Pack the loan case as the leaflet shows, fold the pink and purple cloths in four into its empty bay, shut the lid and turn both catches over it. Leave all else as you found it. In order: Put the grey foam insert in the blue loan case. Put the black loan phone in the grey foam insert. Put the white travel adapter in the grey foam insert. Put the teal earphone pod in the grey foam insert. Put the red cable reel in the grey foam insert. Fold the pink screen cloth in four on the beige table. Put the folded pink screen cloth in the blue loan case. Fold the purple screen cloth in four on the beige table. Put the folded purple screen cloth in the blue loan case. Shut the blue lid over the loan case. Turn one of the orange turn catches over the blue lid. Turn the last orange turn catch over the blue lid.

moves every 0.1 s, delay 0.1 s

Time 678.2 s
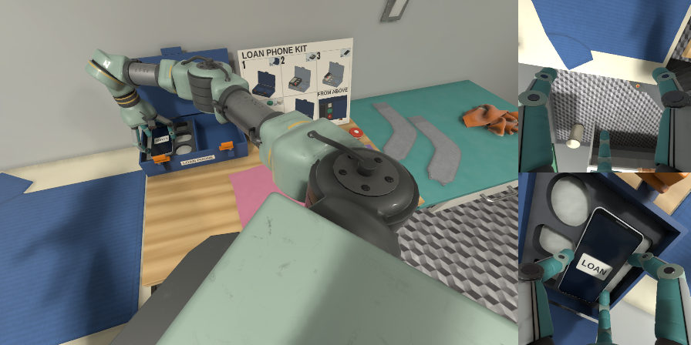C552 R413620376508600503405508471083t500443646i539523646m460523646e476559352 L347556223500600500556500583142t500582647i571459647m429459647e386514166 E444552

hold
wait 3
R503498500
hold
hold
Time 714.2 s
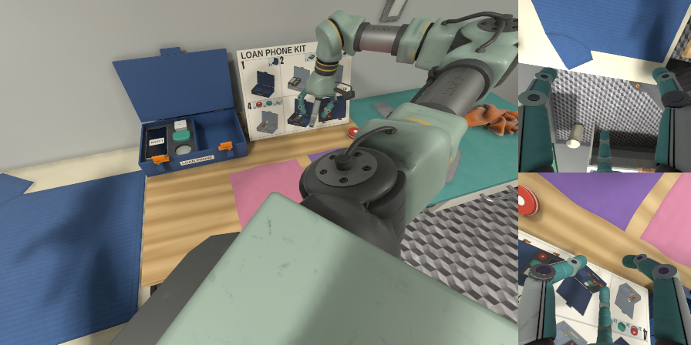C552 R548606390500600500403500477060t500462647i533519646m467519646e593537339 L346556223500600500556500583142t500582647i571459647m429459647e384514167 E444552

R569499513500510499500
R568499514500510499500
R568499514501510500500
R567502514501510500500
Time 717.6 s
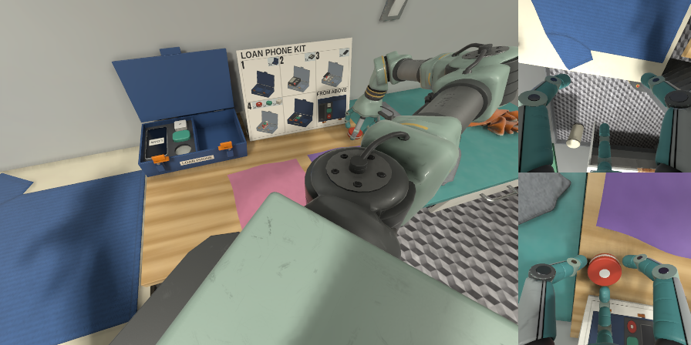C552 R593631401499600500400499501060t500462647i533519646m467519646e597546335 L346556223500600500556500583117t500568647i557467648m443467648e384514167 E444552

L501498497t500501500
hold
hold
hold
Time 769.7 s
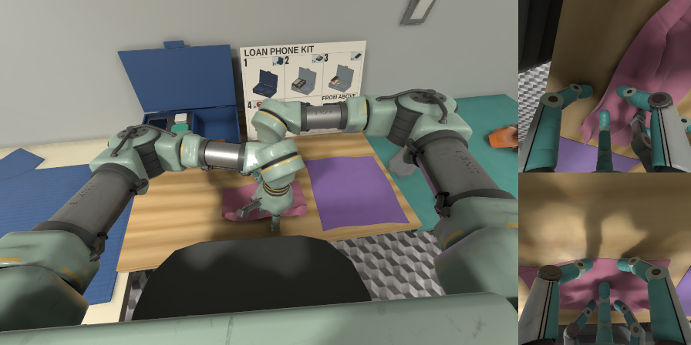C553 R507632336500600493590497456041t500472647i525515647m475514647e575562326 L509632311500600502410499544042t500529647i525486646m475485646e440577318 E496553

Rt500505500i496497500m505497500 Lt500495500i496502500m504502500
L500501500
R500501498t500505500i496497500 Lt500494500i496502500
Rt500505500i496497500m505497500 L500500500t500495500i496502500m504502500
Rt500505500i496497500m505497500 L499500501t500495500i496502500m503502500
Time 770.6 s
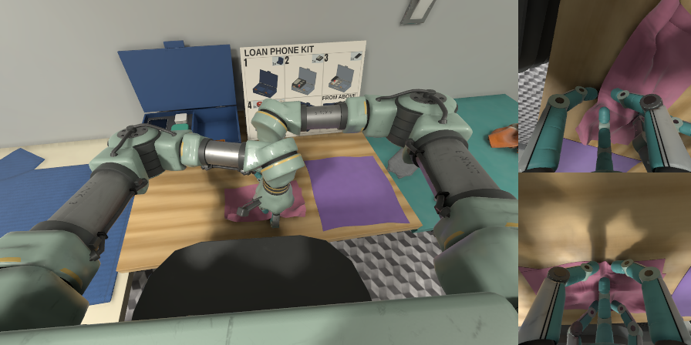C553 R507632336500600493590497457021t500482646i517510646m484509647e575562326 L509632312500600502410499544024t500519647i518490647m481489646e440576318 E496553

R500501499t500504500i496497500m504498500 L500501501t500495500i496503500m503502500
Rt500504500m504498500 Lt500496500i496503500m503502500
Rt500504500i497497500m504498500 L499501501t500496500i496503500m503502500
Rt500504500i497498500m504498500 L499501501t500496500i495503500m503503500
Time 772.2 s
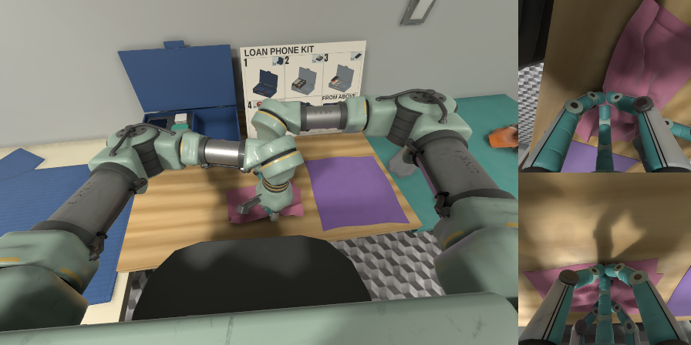C553 R507632336501600493590497456002t500492646i507505647m492505646e575562326 L509632313500600502410499544002t500510646i505497647m489494645e439576318 E496553

R500494499 L500494499
R500488499 L500488499
R500484499t500532475 L499483499
R500484499i464478461 L499483499
R500488498 L499488499
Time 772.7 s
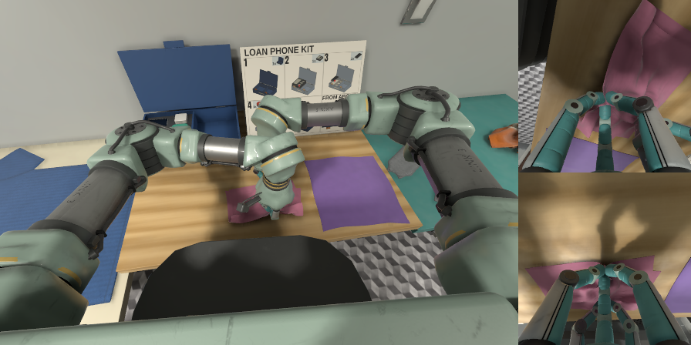C553 R507630335501600493590496457001t500493646i507505647m492504646e575560326 L509630313500600501410499544002t500510646i505497647m489495645e439574318 E496553

L500493499
hold
hold
hold
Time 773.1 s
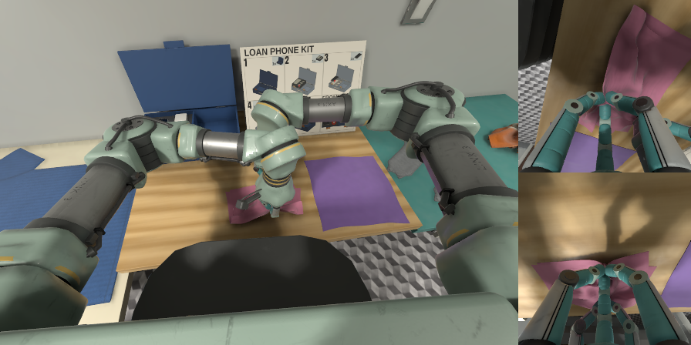C553 R507627335501600493590496457001t500493646i507505647m492504646e575559326 L509627313500600501410499544002t500510646i505497647m489495645e440572319 E496553

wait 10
R499492499 L499496499
R499486500 L499493499
R499486500 L499492499
hold
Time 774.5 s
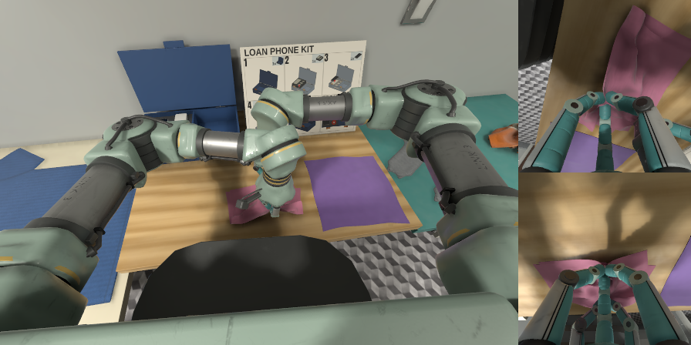C553 R507625335500600493590496456001t500493646i507505647m492504646e575558326 L509626313500600501410499544002t500510646i505497647m489495644e440572319 E496553

hold
R500498499
hold
hold
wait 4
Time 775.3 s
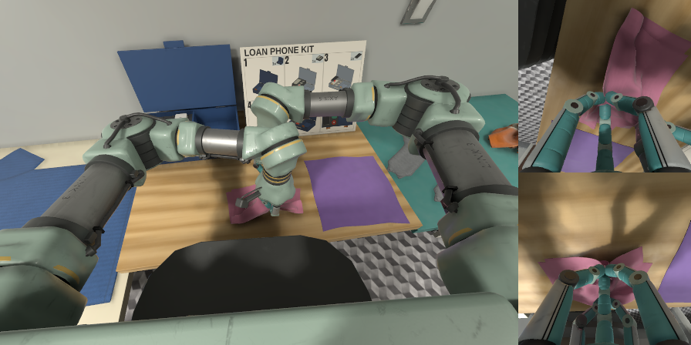C553 R507624336501600493590496457001t500493646i507505647m492504646e575556326 L509625313500600501410499544002t500510646i505497647m489495644e440571319 E496553

R499507499 L500506500
R499515498 L499512501
R500522498 L499517501
R500521499 L499516501
R500515499 L499511501
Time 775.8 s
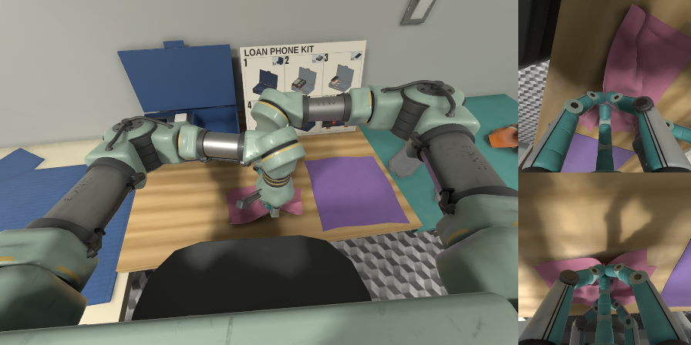C553 R507628336501600493590496457001t500493646i507505647m492504646e575559326 L509629314500600501410499544002t500510646i505497647m489495644e439573318 E496553

hold
R499501498500500500500
hold
hold
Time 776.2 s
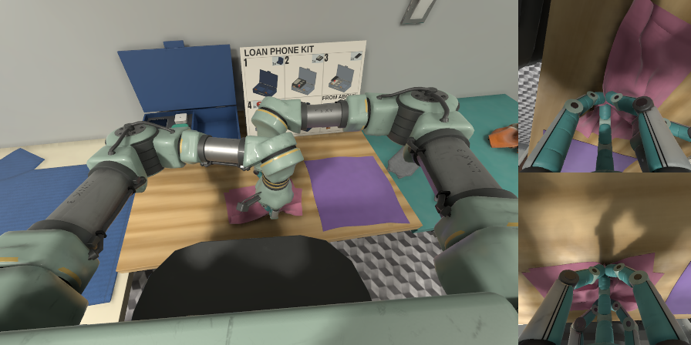C553 R507631336501600493590496456001t500493646i507505647m492504646e575561326 L509632314500600502410499544002t500510646i505497647m489495644e439575318 E496553

hold
R500500499t500528479i467480466m535480467 Lt500472479i465520463m531517472
Rt500511490i484489484m518490485 Lt500488491i483510483m517509488
Rt500490499i507503498m495503498 Lt500508499i508496497m496497500
Rt500482501i515508501m486509501 Lt500516501i517490500m488492502
Rt500480502i517510502m483511502 Lt500518502i519488501m485491504
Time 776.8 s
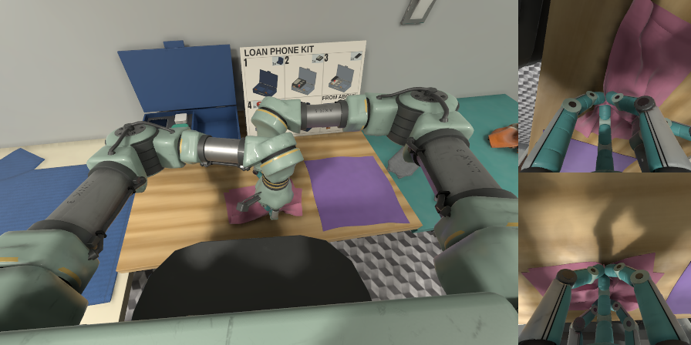C553 R507632336501600492590496456002t500490645i508504645m491504644e575561326 L508632314500600502410499544003t500511645i507497646m490495643e439575318 E496553

Rt500487502m486509503 Lt500513502i515491502m487492503
Rt500496500i506503500m495503501 Lt500504501i506497501m495497501
Rt500501500i501501500 Lt500499500
R501493499 L498493498i498501499m503502499
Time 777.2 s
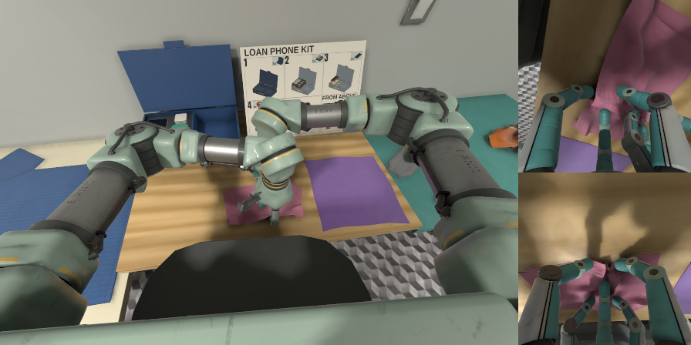C553 R507632335501600492590496456039t500472647i523513647m476514647e575562326 L508632314500600502410499544039t500528647i524486646m476486647e439575318 E496553

R504483499501500500500t500504499i495498499m505498499 L494482498t500492497i490505496m511506496
R512475498503500500500t500501500i499500500m501500500 L482475498t500499500i499500500m501500500
R523474497505500500500 L465475497499500500500
R531479490505500500500m498501500 L452481498
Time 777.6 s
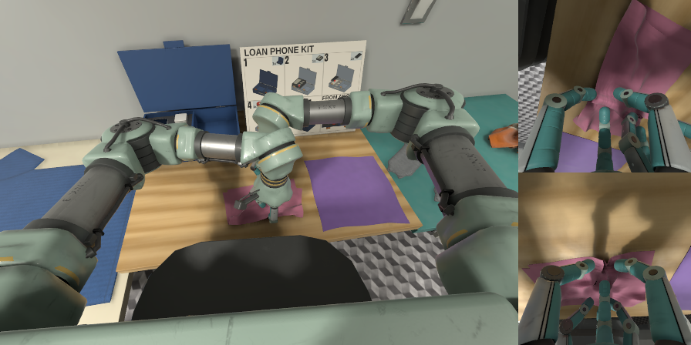C553 R509628335501600493590497457033t500475646i521512646m479512646e576559325 L507628314500600502410499544027t500523645i518489644m482490645e437572318 E496553

R534486479505500500500t500499500 L446487504
R533495467i501500500m501511501 L447493511m501511500
R521497464m499505501 L462498513m500505500
R511500471 L477500510
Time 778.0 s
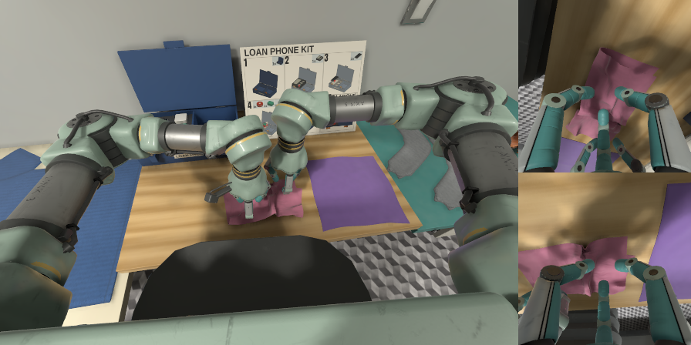C553 R519623330501600499590499456035t500474646i522513646m478512646e588555322 L491622315499600501410499544036t500526647i522487646m477486647e421568316 E496553

R505500482m500501500 L488501506499500500500
R501500492500500500500 L496500502
hold
hold
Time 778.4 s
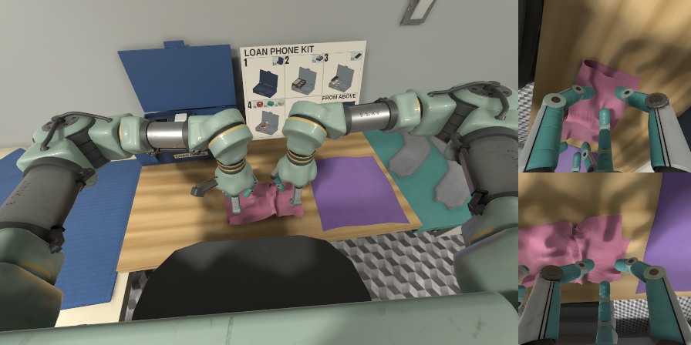C553 R522623323500600500590500456036t500474646i523513646m477513647e591555321 L485623318500600500410500544035t500526647i522487646m477487647e415568315 E496553

hold
R500509505t500498500i502501500m498501500 L501509499t500502500i502499500m498499500
R500519510 L501518500
R500525510t500498500 L501525500t500502500
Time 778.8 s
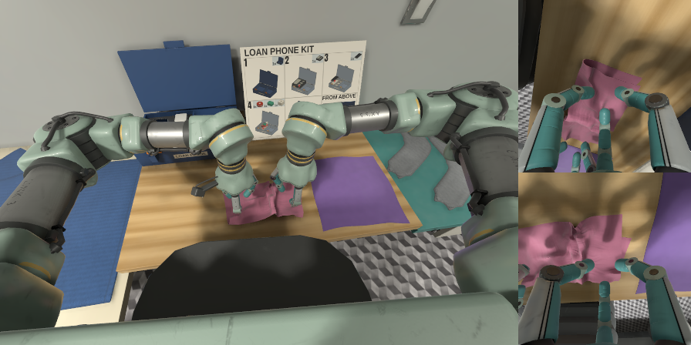C553 R522623324500600500590500456037t500474646i523513646m477513646e591556321 L485623318500600500410500544036t500526647i522487646m477487647e415568315 E496553

R500523506 L501523500
R500515502 L500515499
hold
hold
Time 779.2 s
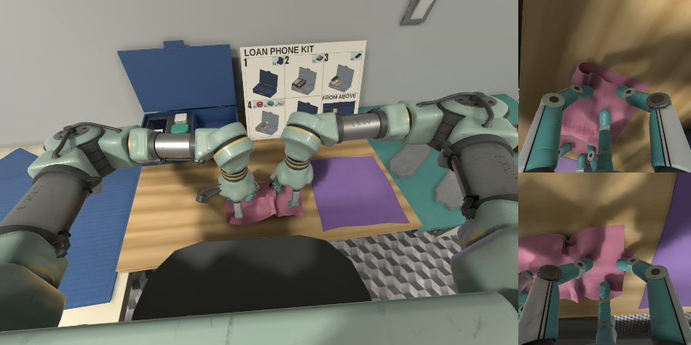C553 R522631326500600499590499456041t500472646i524514646m476514646e591561320 L485631318500600500410500544039t500528647i524486646m476486647e416573313 E496553

hold
R500499498
R502500494 L499500497
R504501490 L498501495
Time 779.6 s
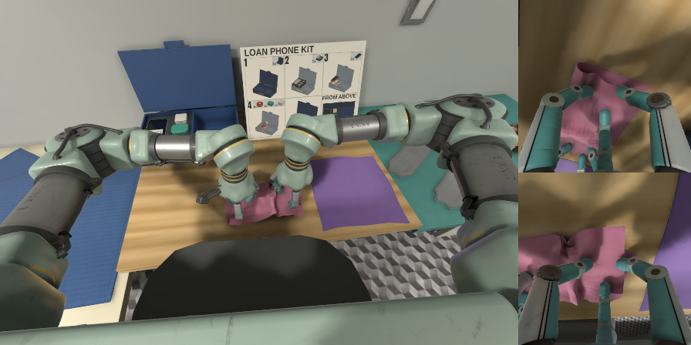C553 R522632327500600500590500456041t500472646i524514646m476514646e591561320 L485632318500600500410500544039t500528647i524486646m476486647e416574313 E496553

R506501486 L497501492
R506501485 L497501492
R507501484 L497501491
R506500485 L497501492i501500500m500499500
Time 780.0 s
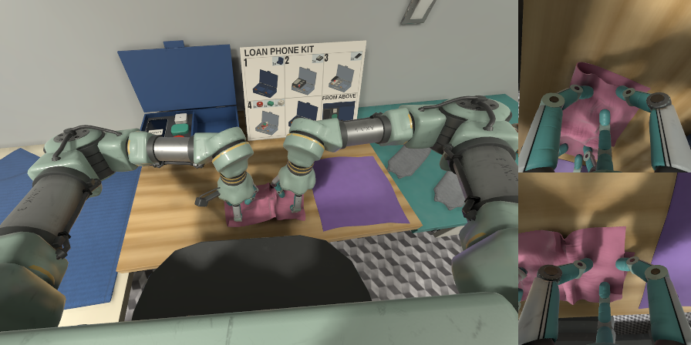C553 R524632323500600500590500456040t500472646i524513646m476514646e593562319 L485632317500600500410500544039t500528647i524486646m476486647e415574313 E496553

R507500485i501502501 L496501491
R507500485 L496500491t500501500
R507500485 L496500491
R506500485i501503501 L496501492i501500501
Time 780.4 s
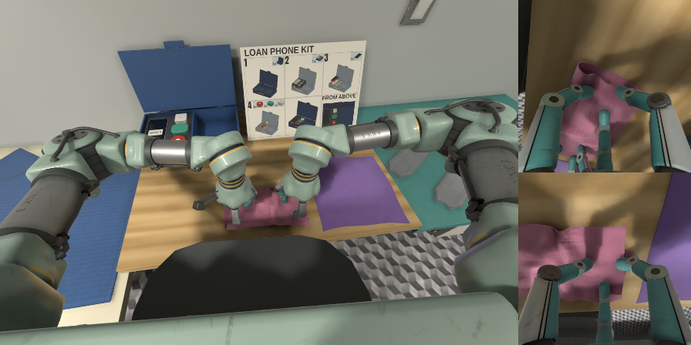C553 R526632319500600500590500456040t500471646i524513646m476514646e595562318 L484632315500600500410500544039t500527646i524486646m476486647e414575313 E496553

R504500489 L497501494
Rm499501501 Li501499501m501501500
R501501497i501504501 Li502499501
Lt500501501
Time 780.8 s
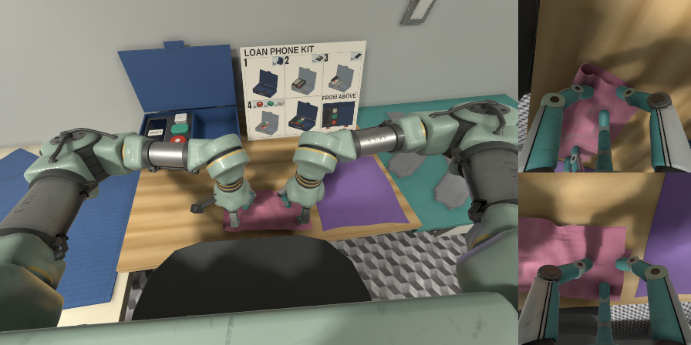C553 R528632315500600500590500456040t500471646i524513646m476514646e596562318 L483632313500600500410500544039t500528646i523487646m475485647e413575312 E496553

Lt500502501
Li503499501
R500495499t500505499i494498499m507497498 L500495498t500495499i494504498m507505498
R499484500499500500500t500517493i479489490m521488489 L501484497t500482492i477513488m523514488
R494476507497501500500t500527486i467481479m533481478 L508477491500501500500t500470484i464520475m535521476
R487475518493503500500t500524488i471483481m528483481 L520475482501503500500t500474486i469518477m530517478
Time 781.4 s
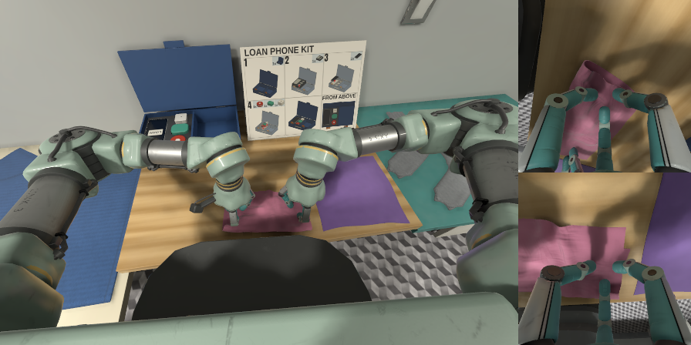C553 R528630315500600499590499456016t500482643i513508642m487507642e596561317 L483630312500600500410500544013t500517643i511493641m488493641e414574312 E496553

R480482525491504500500t500488506i515508508m485509508 L531482475501504500500t500513507i515491509m485491509
R478489522491504500500 L533489476501503500500t500516508i516489510
R485494512m484511509 L522495485
R493497504 Lt500506501
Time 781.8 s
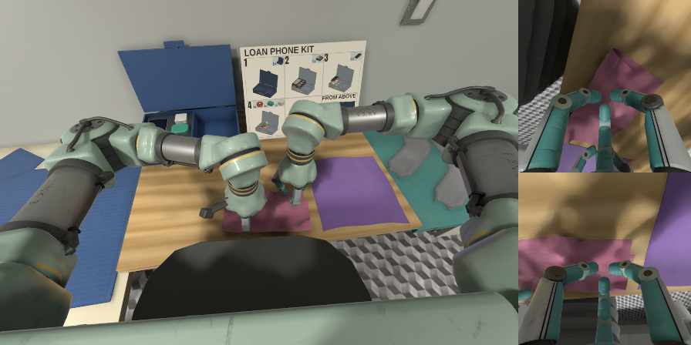C553 R522624322500599489588495453024t500478646i517509645m483509644e591558320 L493624305499600501412499547022t500521646i516491645m484491645e423571316 E496553

Lt500501500
hold
Lt500501500
R490499499499500500500 L513499495t500501501
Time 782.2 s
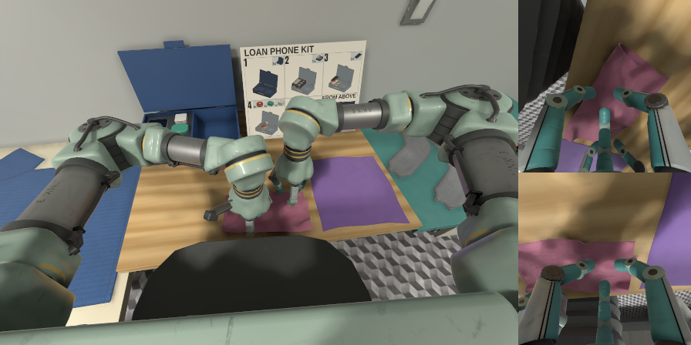C553 R521624323500599488588494452034t500475646i522512647m479512646e590557321 L494624305500600501412499547031t500524646i521488646m479488647e426571317 E496553

R474500500498501500500 L534499489501501500500
R465501498 L545500486501502499500
R468502496 L542502488
R477501494499501500500m497498500 L530501494
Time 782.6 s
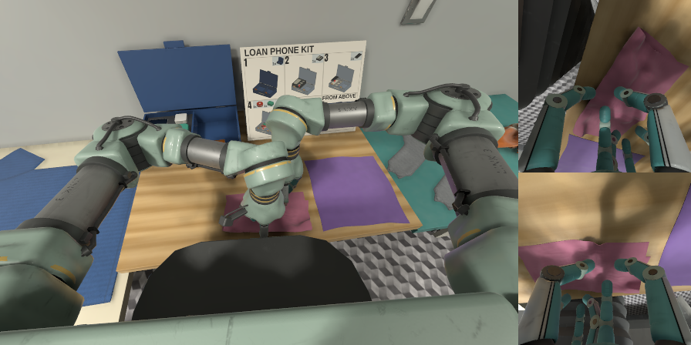C553 R513624323500599487588494452033t500475646i522512647m482515646e584558323 L504625301500600501413499549029t500525647i521488647m483490646e435572318 E496553

Rm497499500
Rm499500500
L500499499500500500500
hold
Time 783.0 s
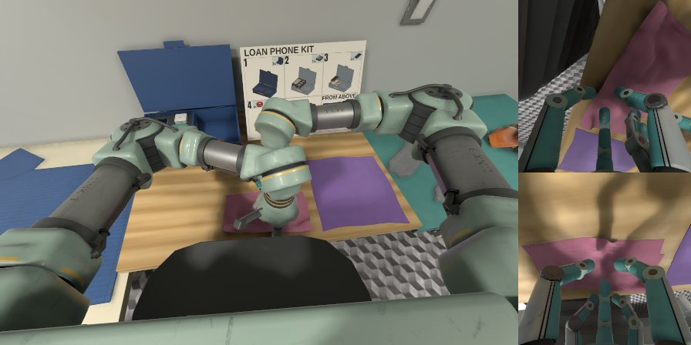C553 R509625322500599486587493451035t500475646i522512647m478513646e578559325 L509625301500600502413499549032t500525647i521488647m479488647e443573319 E496553

hold
R500502495497500500500t500495500i505503500m495503500 L499503498t500504500i504498500m496498500
R500506492494500500500t500493500i506504500m494503500 L499507498
R500510490493500500500 L499512497i504498500m496498500
R499512492494500500500 L499514498
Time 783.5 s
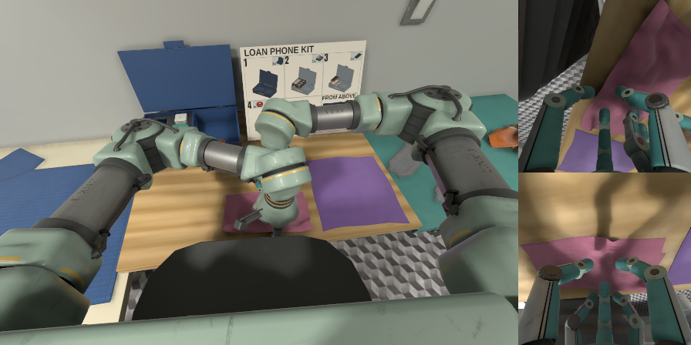C553 R509626321500599483587491452042t500471646i525514647m475514646e578560325 L509626300500600502413499549037t500527647i523487647m477487647e443574318 E496553

R499513494 L499515498
R499513497 L499514499
R500509498 L499509499
hold
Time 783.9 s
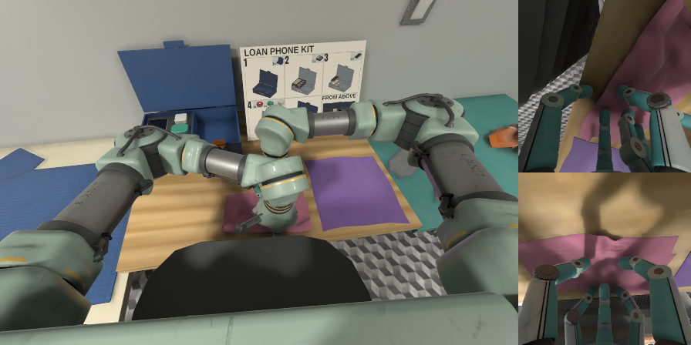C553 R509630319500597478587489452048t500468646i528516647m472516646e578564324 L509631300500600502413499549041t500529647i525486647m475486647e442577317 E496553

Rm500501500
Lt500501500
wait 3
R500501499t500500501m499500501 L499501499
hold
hold
Ri501499501 Lt500501500
hold
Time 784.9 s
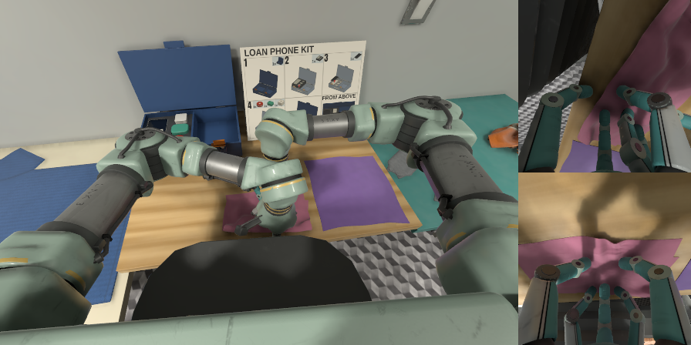C553 R509631319500598478587489452048t500469647i527516647m472516647e578565325 L509632300500600502413499549041t500529647i525486647m475486647e442578317 E496553

Rt500499500 Lm500499500
Rm500500499 Lt500501500
Rt500498500
hold
Rt500504500i497497500m504498500 Lt500497500i497502500m503502500
Ri496497500 Lt500496500i496502500m504502500
R500501499i496497500m504498500 L500501500t500496500
R500501500t500504500i496497500m504497500 L500501501t500496500i496502500m504502500
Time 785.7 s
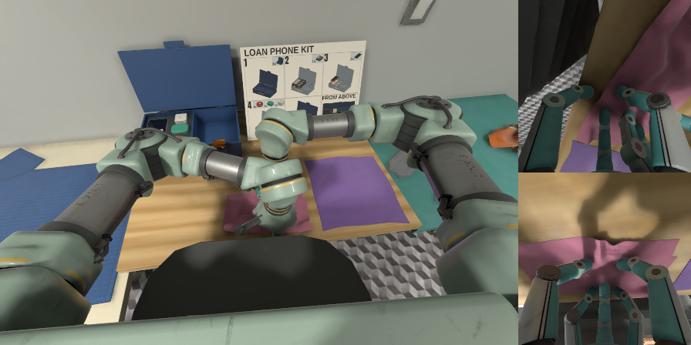C553 R509632319500598478587489452041t500472646i524514647m475515647e578565325 L509632300500600502413499549036t500526646i523487646m477487646e442578317 E496553

R500501500t500504500i496497500m504497500 Lt500496500i496502500m504502500
R500501501t500504500i496497500m504498500 L499500501t500496500i496502500m503502500
R500502501t500504500i496497500m504498500 L499501501t500496500i496502500m503502500
Rt500504500i496497500m504498500 L499501502t500496500i496502500m503502500
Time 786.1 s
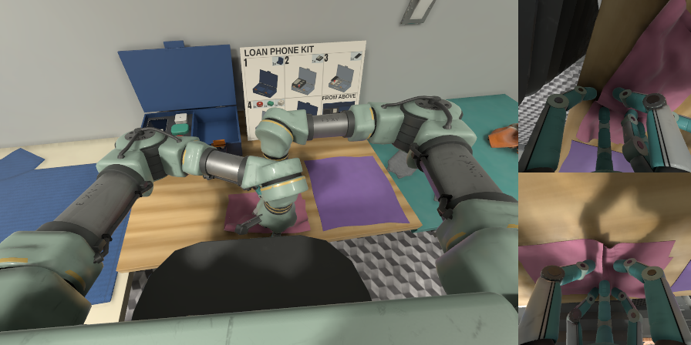C553 R509632320500598478587489452031t500476646i520512646m479512647e578565325 L509632301500600502413499549028t500522646i519489646m481488646e442578317 E496553

R500502501t500503501i496497500m504497500 Lt500496500i496502500m503502500
Rt500503501i497497500m504497500 L500501502t500496500i496503500m503502500
R500501501t500503501i497497500m504497500 Lt500496501i496503500m503502501
R500502501t500504501i497497501m505498500 L500501502i496503500m503502501
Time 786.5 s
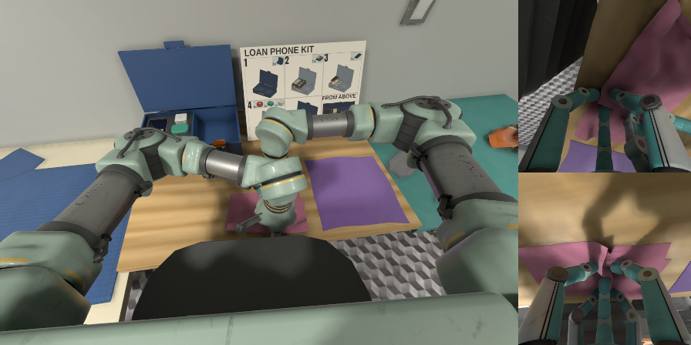C553 R509632320500598478587489452021t500481646i515509646m483509647e578565325 L509633302500600502413499549018t500517646i514492647m484490646e442578318 E496553

R500502501t500504500i496497500m505498500 Lt500496501i496502500m503503501
R500502501t500504500i496497500m505498500 L499501502t500496500i495502500m504503500
R501502501t500504501i496497500m505497500 Lt500495500i495502500m504503500
R500501501t500503501i496497500m505497500 L499502501t500495500i495503500m504504500
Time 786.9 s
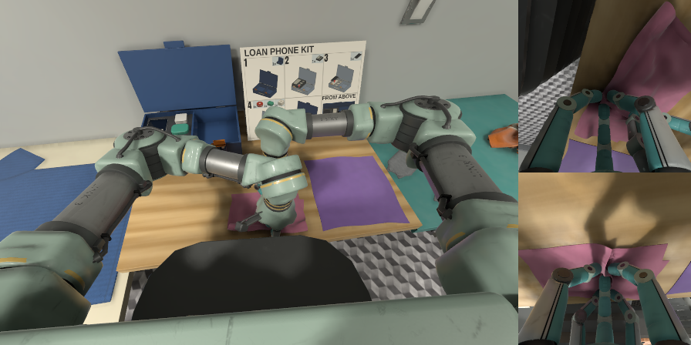C553 R509632321500598478587489452011t500487646i511508646m488507647e578565325 L509632303500600502413499549010t500512647i510494647m488492647e442577318 E496553

R500501501t500504501i496496500m506497499 L500501501t500495500i495503500m504504500
R500502501t500505500i496496500m507496499 L500502501t500500499i494504499m502503499
Rt500505500m507496499 L500502501i494504499m500502499
Rt500502499i498496498m504498498 Lt500501499i493505498
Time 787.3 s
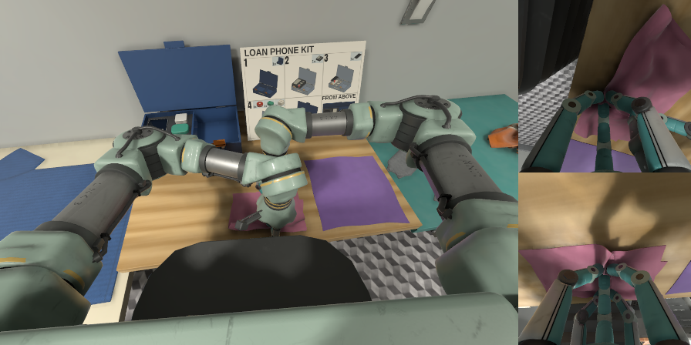C553 R509632322500597478587489452006t500491647i509508648m490505649e578565325 L509632303500600502413499549005t500511647i507495648m490493647e442577318 E496553

Rt500515492i482486488m520489487 Lt500498499i496502498m502502499
Rt500527482i468478471m534481470 Lt500485493i482510487m518511489
Rt500535473i460474457m542476456 Lt500473484i469518471m532518475
Rt500534474 Lt500467475i461522457m539522461
